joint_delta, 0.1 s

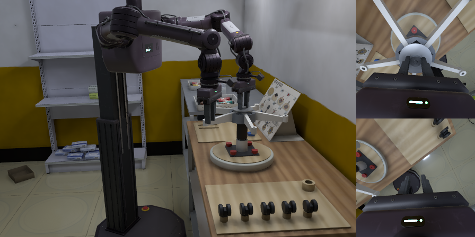R joints 106 46 -115 93 -75 10 140, 518 -259 310, 1 1 -100, -7 -100 -1, 29. L joints 97 19 -113 79 -71 11 -56, 545 99 268, 0 0 -100, -44 -90 0, 30. Torso joints 850. Base. Camera 938 -1384 693, -42 86 -30, 90 43 -3

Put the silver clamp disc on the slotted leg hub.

L495500498497504497498470 B500500500
